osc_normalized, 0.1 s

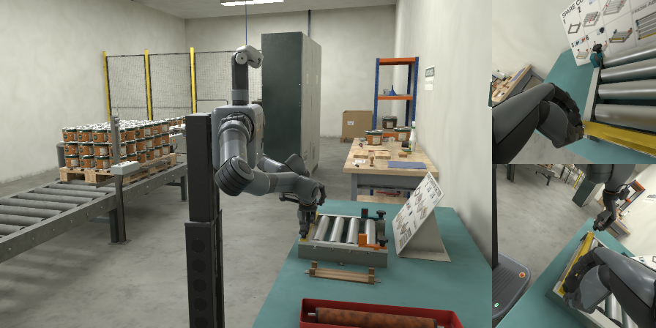R 316 -115 115, -2 -1 -100, 8 100 -1, 31, tips 17 22 123, 26 70 125, 6 69 125, -14 42 57. L 362 217 130, 0 0 -100, -83 -55 0, 26, tips 17 -27 123, 25 -68 124, 6 -72 124, -14 -43 56. Base. Camera 354 -1619 666, -17 97 -19, 99 17 -1

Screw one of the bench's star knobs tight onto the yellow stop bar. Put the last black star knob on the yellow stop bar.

[0.000, 0.000, 0.000, 0.000, 0.000, 0.000, 0.33, 0.000, -0.014, 0.000, 0.000, 0.011, 0.000, 0.000, 0.011, 0.001, 0.000, 0.000, 0.000, 0.001, 0.001, -0.007, 0.023, -0.004, 0.000, 0.76, 0.000, 0.007, 0.003, 0.000, 0.000, 0.000, 0.000, 0.000, 0.000, 0.000, 0.000, 0.000, 0.000, 0.000, 0.000]
